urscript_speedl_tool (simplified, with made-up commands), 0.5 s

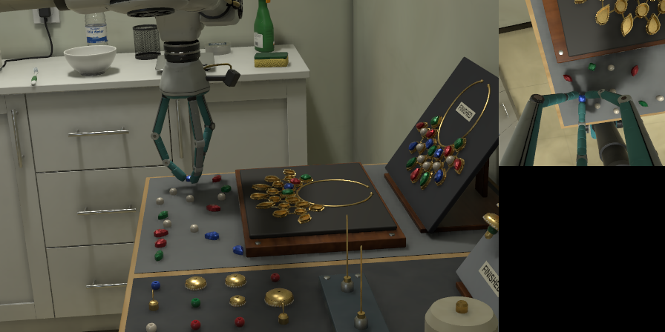R -121 466 1344, 0 100 0, -60 0 -80, 15, tips 0 -13 200, 12 7 199, -12 7 199. Base. Camera 489, -1 32 95, 100 4 0

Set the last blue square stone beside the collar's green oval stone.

speedl(in_tool([0.198, 0.023, -0.071, -0.01, -0.01, -0.43]), a=5)
rq_move(237)
set_thumb([0.000, 0.000, 0.000])
set_index([0.000, 0.000, 0.000])
set_middle([0.000, 0.000, 0.000])
set_base([0.000, 0.000, 0.000])
